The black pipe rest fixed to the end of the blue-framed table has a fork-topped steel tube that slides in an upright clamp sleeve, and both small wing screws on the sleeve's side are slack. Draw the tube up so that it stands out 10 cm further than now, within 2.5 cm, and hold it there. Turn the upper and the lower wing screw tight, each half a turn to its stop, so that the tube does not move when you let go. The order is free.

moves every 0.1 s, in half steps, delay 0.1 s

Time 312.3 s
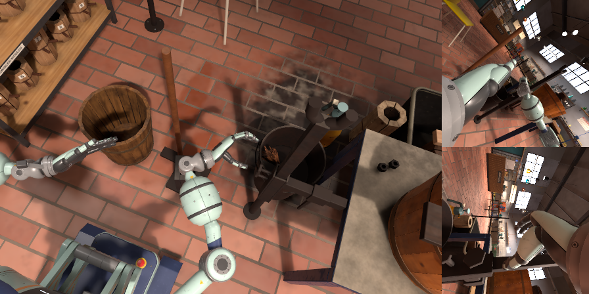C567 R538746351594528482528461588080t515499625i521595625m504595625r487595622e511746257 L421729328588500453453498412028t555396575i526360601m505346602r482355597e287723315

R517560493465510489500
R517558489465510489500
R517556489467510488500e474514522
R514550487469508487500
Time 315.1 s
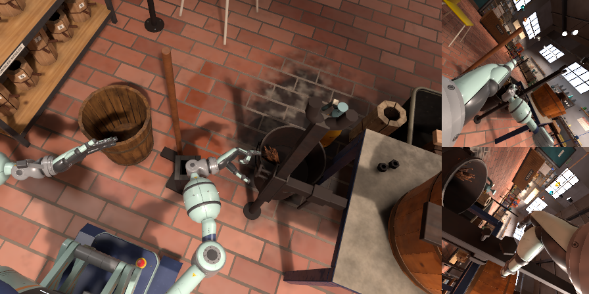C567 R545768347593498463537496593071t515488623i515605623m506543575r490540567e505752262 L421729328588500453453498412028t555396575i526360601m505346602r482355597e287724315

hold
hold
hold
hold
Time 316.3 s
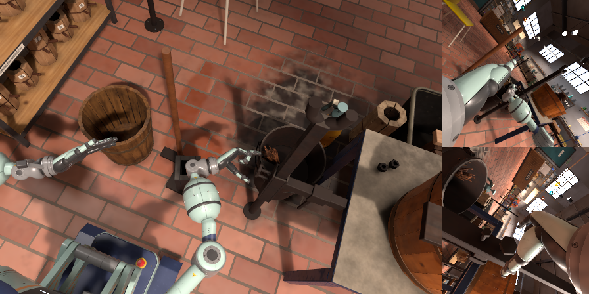C567 R545768347593498463537496593071t515488623i515605623m506543575r490540567e505752262 L421729328588500453453498412028t555396575i526360601m505346602r482355597e287724315

R518498490t500515501i500484501
R516496491t500512500i500488500
R513496490t500510500i500495500
R511498491t500504500i500495500
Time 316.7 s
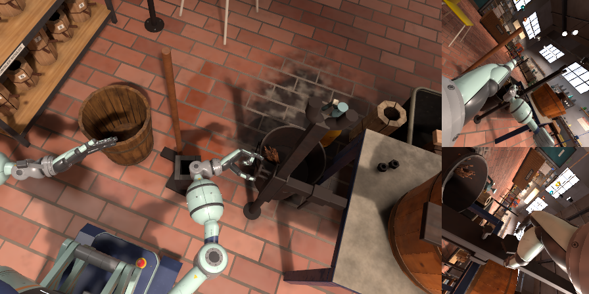C567 R549768346593498463537496593045t515505624i515587625m506543575r490540567e506752260 L421729328588500453453498412028t555396575i526360601m505346602r482355597e287724315

Rt500503500i500498500
R503498497t500507500i500491500m500500499r500500499
Rt500501500i500499500
Rt500502500i500497500
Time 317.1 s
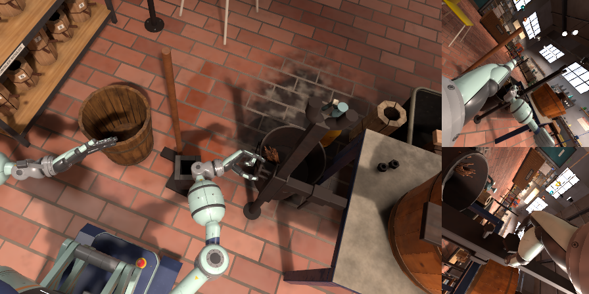C567 R550768345593498463537497593036t515511624i515581625m506544574r490540566e507752259 L421729328588500453453498412028t555396575i526360601m505346602r482355597e287724315

Rt500498500i500503500
Rm500500501
Rt500501500i500498500
Rt500505500i500495500
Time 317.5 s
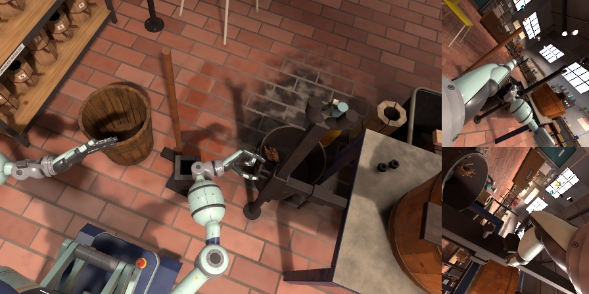C567 R550768345593498463537497593038t515510624i515583625m506543574r490540566e507752259 L421729328588500453453498412028t555396575i526360601m505346602r482355597e287724315

hold
Rt500505500i500495500
Rt500504500i500495500
Rt500504500
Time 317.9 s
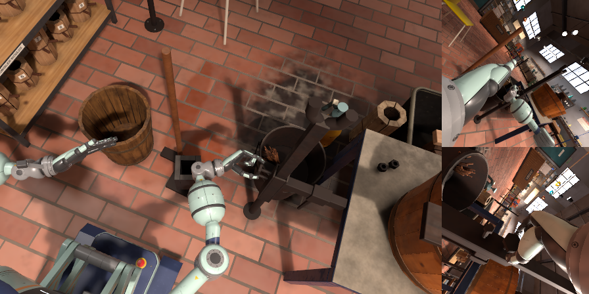C567 R550768345593498463537497593030t515515624i515577625m506543575r490540566e507752259 L421729328588500453453498412028t555396575i526360601m505346602r482355597e287724315

Rt500504500i500501500
Rt500504500
Rt500505499i500494499m500500499
Rt501517497i502481497m500500497r500500498
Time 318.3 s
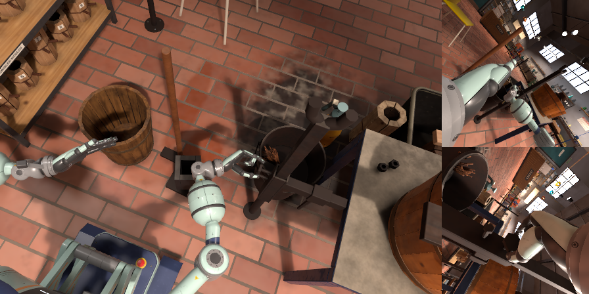C567 R550768345593498463537496593027t515518625i515577625m506543575r490540566e507752259 L421729328588500453453498412028t555396575i526360601m505346602r482355597e287724315

Rt502527492i503471492r500500497
Rt503530491i504469491m500500497
R498498496498500501500t502532490i504469490m500500497r500500497
R498498496489500500500m500500497r500500497
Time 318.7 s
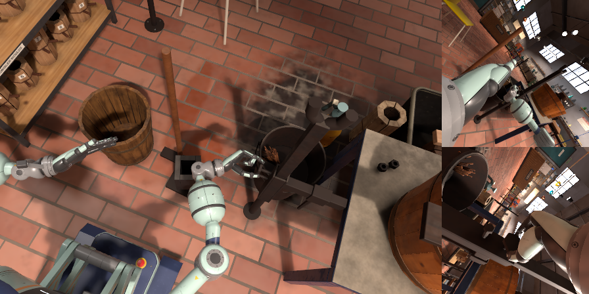C567 R550768345593498463537497593024t516520624i515574625m506544571r490540563e507752259 L421729328588500453453498412028t555396575i526360601m505346602r482355597e287724315

R498498496479500502500m500500497
R498498496474500505500m500500497r500501497
R498498496475500506500
R498498496484500503500t501530490m500500497r500501497
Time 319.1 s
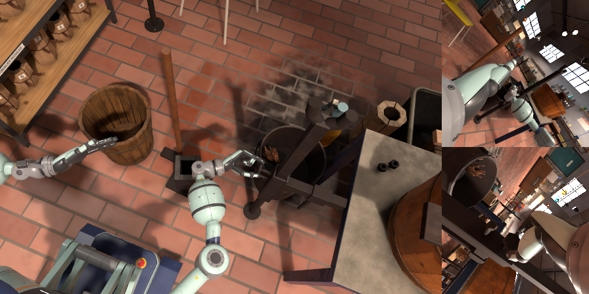C567 R550768345593494463537511592023t516521624i514575625m506544567r490541559e507751259 L421729328588500453453498412028t555396575i526360601m505346602r482355597e287724315

R498498496494500501500
Ri506468490m500500497r500501498
hold
Rt500523494i504475494m500501499
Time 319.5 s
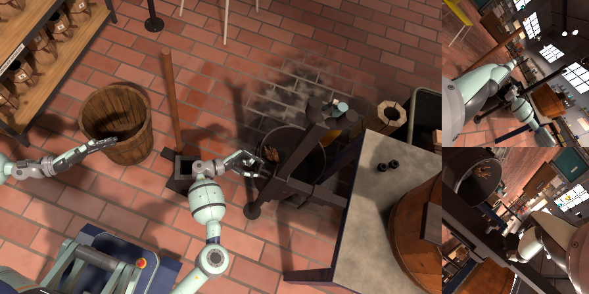C567 R550768345593493464537515592023t516521624i516575625m506544564r490542557e507750259 L421729328588500453453498412028t555396575i526360601m505346602r482355597e287723315

Rt500508499i499491499m500500501
Rt501500500i498500500r500499501
Rt502499500i498500500
Rt502499500i498500500
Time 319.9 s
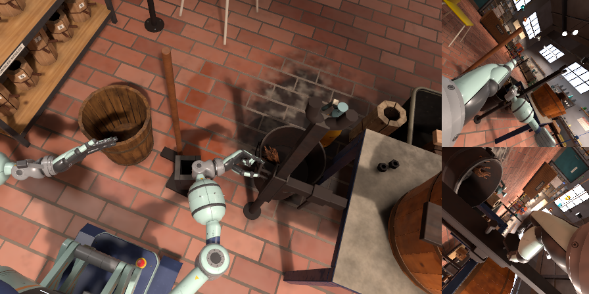C567 R550768345593493464537516592026t514520624i515577626m506544565r490542557e507750259 L421729328588500453453498412028t555396575i526360601m505346602r482355597e287724315

Ri498500500
Rt501497500i499502499
Rt500492500i500506499m500500503r500500502
Ri501508499m500500506r500499505
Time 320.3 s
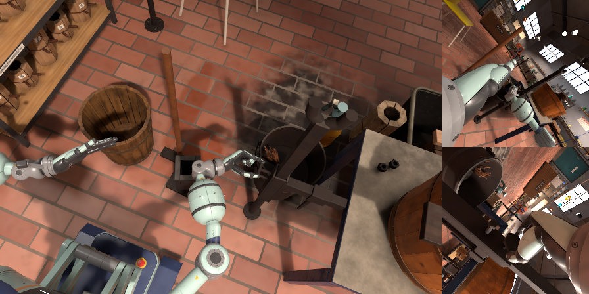C567 R550768345593493464537516592028t516518624i513579625m506544565r490541557e507751259 L421729328588500453453498412028t555396575i526360601m505346602r482355597e287723315

Ri501505500m500500506r500499506
Ri501500501m500500506r500499506
hold
Rm500500503
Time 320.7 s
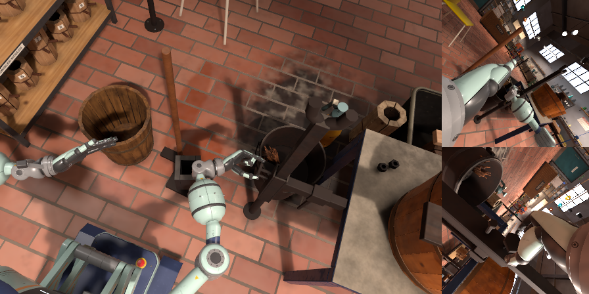C567 R550768345593493464537515592037t516511624i514584625m506543572r490540564e507750259 L421729328588500453453498412028t555396575i526360601m505346602r482355597e287723315

Rt499500500r500500501
Rr500500501
R499498498506500499500
R499496498513500499500
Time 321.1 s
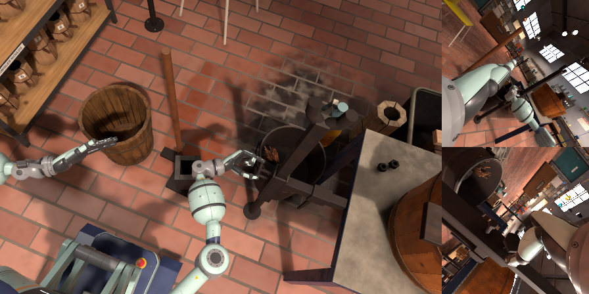C567 R550768345593493464537515592037t515511624i515583626m506543574r490540566e507750259 L421729328588500453453498412028t555396575i526360601m505346602r482355597e287724315

R498496496516500497500
R498496496518500497500
R498498496518500497500
R499498498516502496500
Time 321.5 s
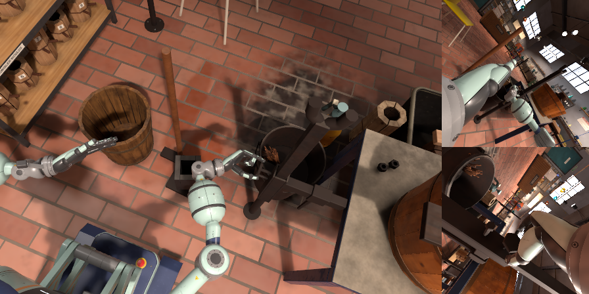C567 R550767345593496463537504593037t515511624i515583626m506543574r490540566e507751259 L421729328588500453453498412028t555396575i526360601m505346602r482355597e287724315

hold
hold
hold
Rt500502500i500499500
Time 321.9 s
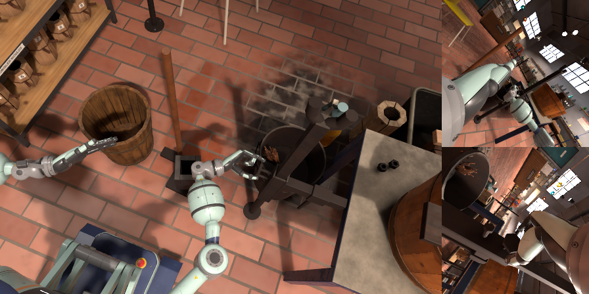C567 R550768345592497462538498592037t515511624i515583626m506543574r490540566e506752259 L421729328588500453453498412028t555396575i526360601m505346602r482355597e287723315

Rt500505500i500496500
hold
Rt500504500i500495500
Rt500504500i500495500
